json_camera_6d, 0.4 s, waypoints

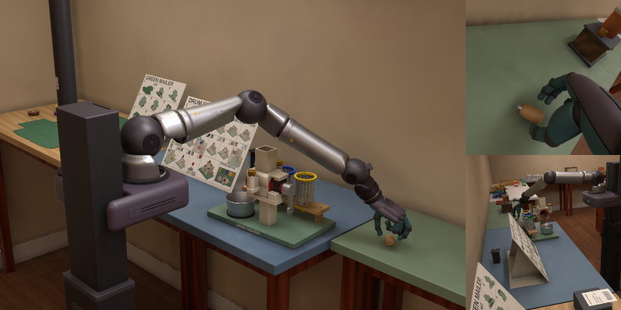R 469 233 1904, 5 88 48, 95 10 -30, 44, tips 15 17 124, 24 76 126, 7 76 125, -10 40 66, -21 39 59. Base. Camera 1759, 0 -95 -32
{"arm": {"position": [0.469, 0.233, 1.904], "rotation": [0.310, -0.469, 0.827, 0.949, 0.103, -0.297], "gripper": 0.044, "thumb": [0.015, 0.017, 0.124], "index": [0.024, 0.076, 0.126], "middle": [0.007, 0.076, 0.125], "ring": [-0.010, 0.040, 0.066], "little": [-0.021, 0.039, 0.059]}, "base": [0.000, 0.000, 0.000]}

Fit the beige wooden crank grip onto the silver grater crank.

{"arm": {"position": [0.470, 0.253, 1.915], "rotation": [0.311, -0.471, 0.826, 0.949, 0.104, -0.299], "gripper": 0.044, "thumb": [0.015, 0.017, 0.124], "index": [0.024, 0.076, 0.126], "middle": [0.007, 0.076, 0.125], "ring": [-0.010, 0.040, 0.065], "little": [-0.021, 0.039, 0.059]}, "base": [0.000, 0.000, 0.000]}
